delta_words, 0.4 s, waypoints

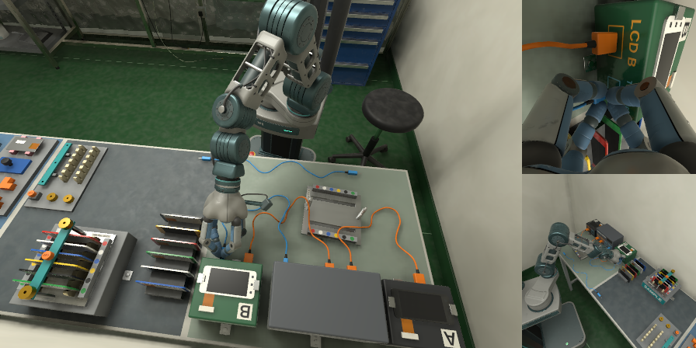R -95 632 179, -10 71 -70, -75 -52 -41, 8, tips 0 -17 156, 8 0 152, 0 10 153, -18 0 156. Base. Camera 689, 0 84 54, 100 0 0

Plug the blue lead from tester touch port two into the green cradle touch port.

R left 1 down 1 near 6 tipaway 0 close 8t500533476i462500462m500460462r548501454 B500500500
